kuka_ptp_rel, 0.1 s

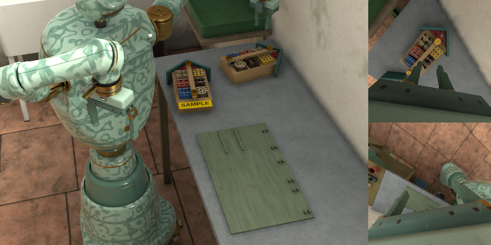R joints 146 42 -110 87 -105 136 -113, 440 -261 456, -1 0 -100, -96 -26 1, 110. L joints 88 116 -77 86 132 -118 106, 185 703 229, 0 1 -100, 100 10 0, 37. Torso joints 353. Base. Camera 1196 -760 1262, -53 52 -67, 71 70 -2

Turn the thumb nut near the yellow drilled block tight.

L: PTP_REL {A1 -0.57, A2 0.50, A3 0.85, A4 0.85, A5 0.69, A6 -0.48, A7 0.74}
